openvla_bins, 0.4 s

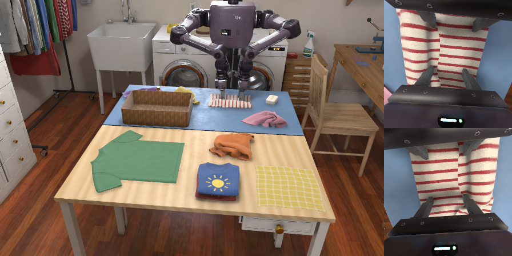R 191 -190 1976, 8 89 45, -9 46 -88, 74. L 295 -182 1965, -9 88 47, 9 -46 88, 71. Base. Camera 870, 0 -86 -51

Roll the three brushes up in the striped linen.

128 130 125 128 128 129 187 128 129 125 128 129 128 179 128 128 128
